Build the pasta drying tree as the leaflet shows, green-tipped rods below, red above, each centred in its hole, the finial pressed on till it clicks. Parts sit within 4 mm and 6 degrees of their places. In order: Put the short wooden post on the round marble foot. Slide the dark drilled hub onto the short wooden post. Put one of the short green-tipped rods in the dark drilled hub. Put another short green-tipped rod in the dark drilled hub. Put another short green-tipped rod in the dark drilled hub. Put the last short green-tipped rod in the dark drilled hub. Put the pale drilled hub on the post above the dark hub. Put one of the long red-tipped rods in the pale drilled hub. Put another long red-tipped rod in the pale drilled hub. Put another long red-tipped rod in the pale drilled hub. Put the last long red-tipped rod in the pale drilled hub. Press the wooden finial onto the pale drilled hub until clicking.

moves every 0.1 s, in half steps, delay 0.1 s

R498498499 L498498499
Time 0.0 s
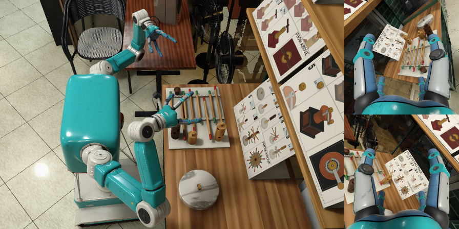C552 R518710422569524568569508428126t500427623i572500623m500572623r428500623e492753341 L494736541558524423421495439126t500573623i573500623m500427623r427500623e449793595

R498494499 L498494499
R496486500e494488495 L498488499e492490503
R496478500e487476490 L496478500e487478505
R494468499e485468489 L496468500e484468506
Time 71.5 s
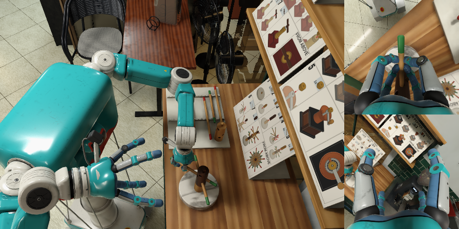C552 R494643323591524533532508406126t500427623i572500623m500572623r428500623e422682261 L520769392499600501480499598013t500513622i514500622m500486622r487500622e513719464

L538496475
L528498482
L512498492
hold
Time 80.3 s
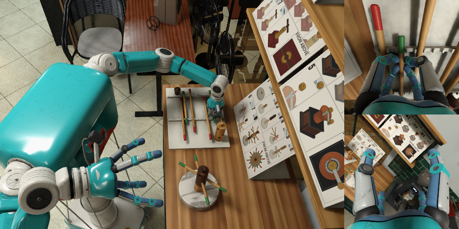C552 R494643323591524533532508406126t500427623i572500623m500572623r428500623e422682261 L560797484500600500434500425014t500513622i514500622m500486622r487500622e494731510

L498464499501500498500
L493458492500502496500
L483462479497506492500
L465468456495514487500
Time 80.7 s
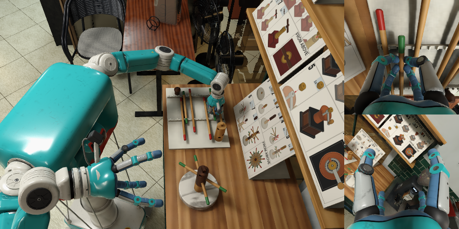C552 R494643323591524533532508406126t500427623i572500623m500572623r428500623e422682261 L559790482502600500433501426014t500513622i514500622m500486622r487500622e492729514

L450472436491520481500
L440470420490526478500
L435468416490530478500
L435466416491532481500
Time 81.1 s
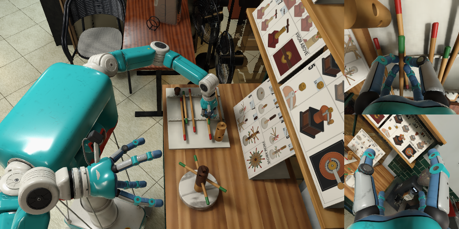C552 R493643323591524533532508406126t500427623i572500623m500572623r428500623e422682261 L549784468516598492422508437014t500513622i514500622m500486622r487500622e486729521

L438466415494532484500
L438464415496532485500
L436464414498534486500
L435464416499534488500
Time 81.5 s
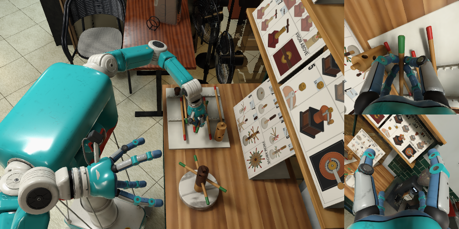C552 R494643323591524533532508406126t500427623i572500623m500572623r428500623e422682261 L536777449525595483411516457014t500513622i514500622m500486622r487500622e486730520

L436464414500534491500e530504467
L438464415502534495500
L440466414504536495500
L441468412506536496500
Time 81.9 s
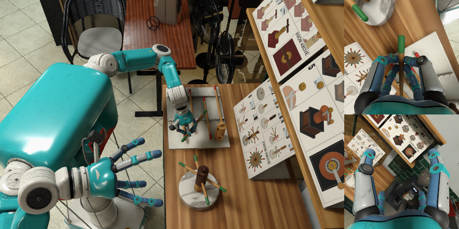C552 R493643323591524533532508406126t500427623i572500623m500572623r428500623e422682261 L522770431526594477404522481014t500513622i514500622m500486622r487500622e494732511

L439470411507536499500
L440472409510534502500
L441474407512534503500
L442476404512534503500e548478384
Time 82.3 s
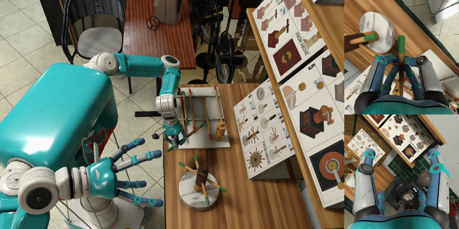C552 R493643323591524533532508406126t500427623i572500623m500572623r428500623e422682261 L509764411520595477403523508014t500513622i514500622m500486622r487500622e504733490

L444480405514534504500e544462384
L447486404516532507500e535450378
L445490403519530511500e524450370
L446494401519530511500e507458367
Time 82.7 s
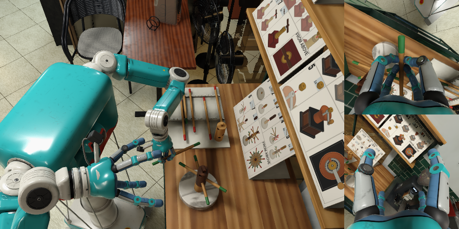C552 R494643323591524533532508406126t500427623i572500623m500572623r428500623e421682261 L497761391512598484407516534014t500513622i514500622m500486622r487500622e512723463

L451498403519528511500e496454373
L459500416519522511500e488460391
L470500436516516509500
L483500466508510506500m501520488
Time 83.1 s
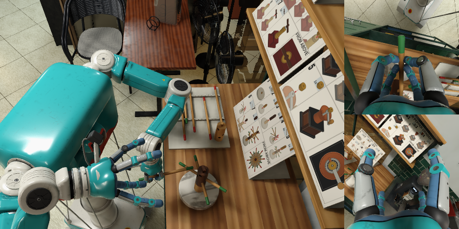C552 R493643323591524533532508406126t500427623i572500623m500572623r428500623e422682261 L487761372502600498414503552014t500513622i514500622m500486622r487500622e509716439

L493498490
hold
hold
L500498500
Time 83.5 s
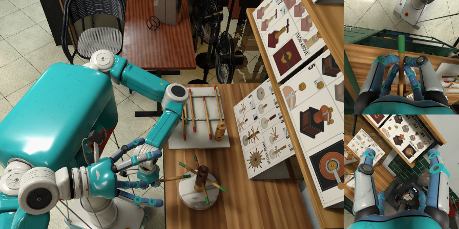C552 R494643323591524533532508406126t500427623i572500623m500572623r428500623e422682261 L486761370500600500416500554014t500513622i514500622m500486622r487500622e508716438

L502500501
L507502503
L509502504
L509502504m501520488r519500488
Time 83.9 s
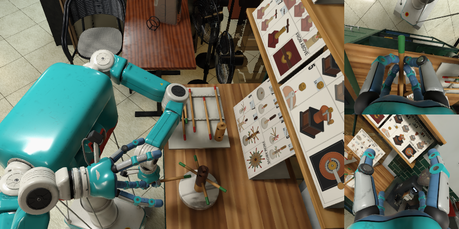C552 R494643323591524533532508406126t500427623i572500623m500572623r428500623e422682261 L487762370500600500416500554014t500513622i514500622m500486622r487500622e509716439

L507502503m501520488
L507502503m501520488
L508502501m501520488
L510502502m501520488
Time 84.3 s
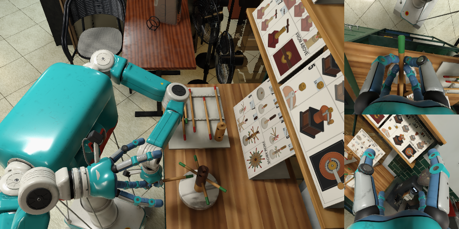C552 R494643323591524533532508406126t500427623i572500623m500572623r428500623e422682261 L489763370500600500416500554014t500513622i514500622m500486622r487500622e509716440

L509502504500498500500m501520488
L509502504m501520488
L507500503m502520488
L508498501m502520488
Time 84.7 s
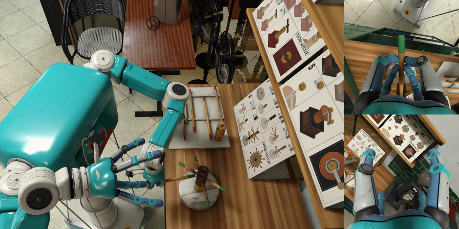C552 R494643323591524533532508406126t500427623i572500623m500572623r428500623e422682261 L491764371500600500415500553014t500513622i514500622m500486622r487500622e509717441

L510496502m502520488
L510496502m502520488
L509496504m502520488
L509498504m502520488
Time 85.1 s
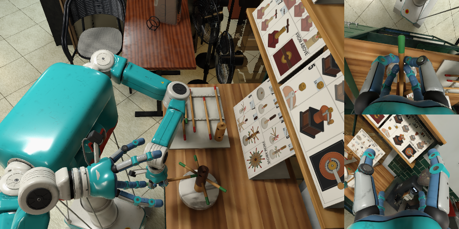C552 R494643323591524533532508406126t500427623i572500623m500572623r428500623e422682261 L493764371500600500416500554014t500513622i514500622m500486622r487500622e510716442

L510498502m502520488
L510498502m502520488
L510496502m502520488
L509496504m502520488
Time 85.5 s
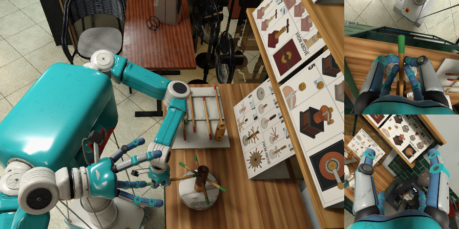C552 R494643323591524533532508406126t500427623i572500623m500572623r428500623e422682261 L496764372500600500416500553014t500513622i514500622m500486622r487500622e510716443

L507498503m502520488
L508498501m502520488
Lm502520488
Lm502520488
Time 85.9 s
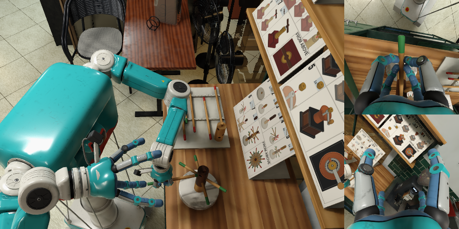C552 R494643323591524533532508406126t500427623i572500623m500572623r428500623e422682261 L498764372500600500416500554014t500513622i514500622m500486622r487500622e510716443

Lm502520488
Lm502520488
L501498503r520500487
L519498506
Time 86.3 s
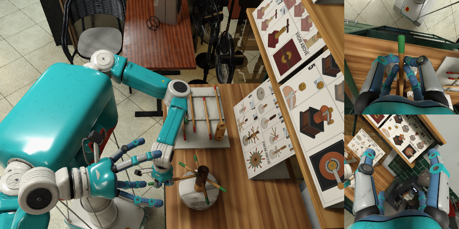C552 R494643323591524533532508406126t500427623i572500623m500572623r428500623e422682261 L498764372500600500416500554014t500513622i514500622m500486622r487500622e510716443

L537498510
L548496511
L550496511
L552496512
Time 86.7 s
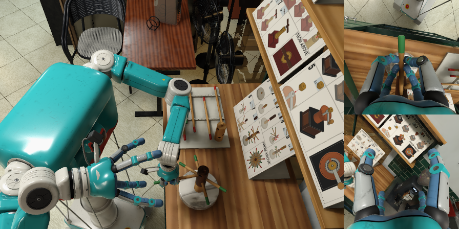C552 R494643323591524533532508406126t500427623i572500623m500572623r428500623e422682261 L506764374500600500416500553014t500513622i514500622m500486622r487500622e511715446

L553498513
L552498512
L552496512
L545496512
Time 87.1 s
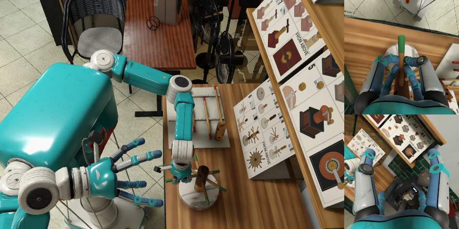C552 R494643323591524533532508406126t500427623i572500623m500572623r428500623e422682261 L518764376500600500416500554014t500513622i514500622m500486622r487500622e512714449

L540496509
L524498506
hold
hold
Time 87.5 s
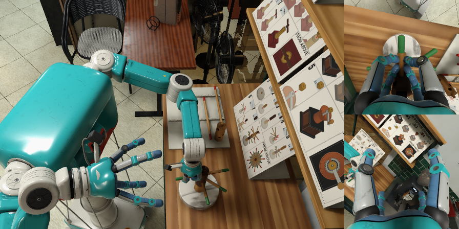C552 R494643323591524533532508406126t500427623i572500623m500572623r428500623e422682261 L525764378500600500416500554014t500513622i514500622m500486622r487500622e512713449

hold
Lt500493497i489500495m500510495r511500495
Lt500501500i499500500m500501500r501500500
Lt500501500i501500500m500499500r499500500
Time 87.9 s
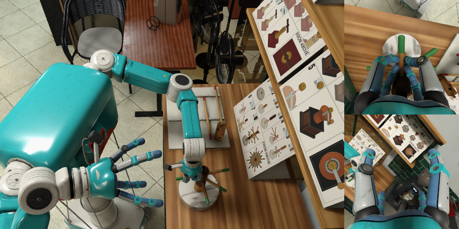C552 R494643323591524533532508406126t500427623i572500623m500572623r428500623e422682261 L525764378501600500416501553015t500514623i515500623m500485622r487500623e512713449

Lt500502500i502500500m500498500r498500500
Lt500503499i503500499m500497499r497500499
Lt500508500i508500500m500492500r491500500
Lt500510500i509500500m500490501r490500500
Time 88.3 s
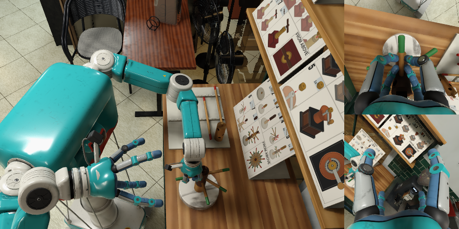C552 R494643323591524533532508406126t500427623i572500623m500572623r428500623e422682261 L525764378501600500416501554024t500518622i519500623m500481622r482500622e512713449

Lt500507500i506500500m500493501
Lt500503500m500498500r496500500
hold
Lm500501500
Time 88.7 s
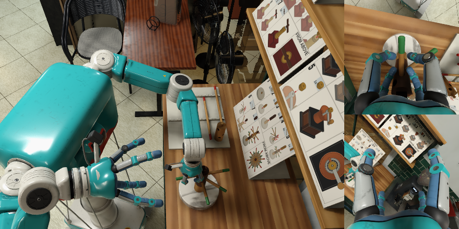C552 R494643323591524533532508406126t500427623i572500623m500572623r428500623e422682261 L525764378501600500416501553037t500525623i525500623m500475623r475500623e512713449

hold
L492486499
L477468496
L465456495
L453456496498498499500
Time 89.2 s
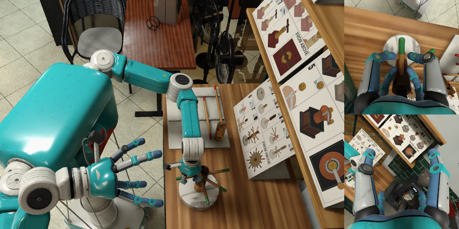C552 R494643323591524533532508406126t500427623i572500623m500572623r428500623e422682261 L522760377501600500416501554036t500525623i525500623m500476623r475500623e513711449

L458466510493490497500
L476480533486482492500
L491492553483474490500
L496498562481470489500
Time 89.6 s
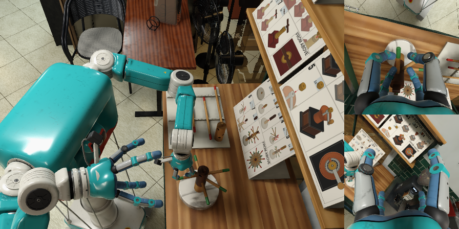C552 R494643323591524533532508406126t500427623i572500623m500572623r428500623e422682261 L516754383506599492410509542036t500525623i525500623m500476623r475500623e514712459

L498502563480468491500
L498504563482468492500
L499508565485466493500
L501510566486466496500e483510580
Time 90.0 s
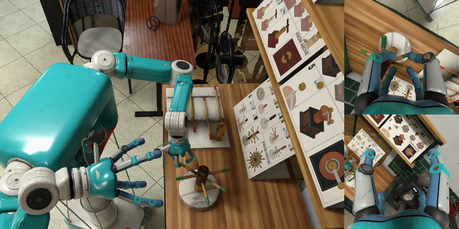C552 R494643323591524533532508406126t500427623i572500623m500572623r428500623e422682261 L516756396516597481403519518036t500525623i525500623m500476623r475500623e513716478

L501512566486466496500
L501514566488464497500
L501516566489464500500
L501518566491464500500
